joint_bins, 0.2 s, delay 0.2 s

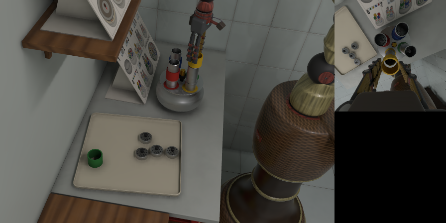R joints 21 -1 27 97 0 58 17, 501 -182 306, 0 0 -100, -63 -78 0, 55. Torso joints 251. Camera 883 1023 1168, -17 -70 -69, -98 15 9

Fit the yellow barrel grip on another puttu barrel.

127 129 129 128 126 124 129 89 128
